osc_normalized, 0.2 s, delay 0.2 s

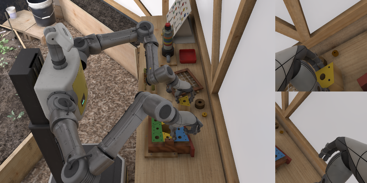R 613 -384 342, 0 0 -100, 94 34 0, 66, tips 12 10 134, 25 92 135, 7 92 135, -11 43 71. L 663 54 78, 0 0 -100, -98 -18 0, 48, tips 13 -17 134, 26 -80 135, 7 -81 136, -11 -45 63. Base. Camera 517 -1117 1268, -7 73 -69, 100 3 -7

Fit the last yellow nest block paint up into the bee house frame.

[-0.003, 0.001, 0.002, 0.000, 0.000, 0.000, -0.27, 0.000, 0.000, 0.000, 0.000, 0.000, 0.000, 0.000, 0.000, 0.000, 0.000, 0.000, 0.000, 0.000, -0.098, 0.203, 0.000, 0.000, -0.027, 0.36, 0.000, 0.000, 0.000, 0.000, 0.000, 0.000, 0.000, 0.000, 0.000, 0.000, -0.003, -0.006, 0.000, 0.000, 0.000]
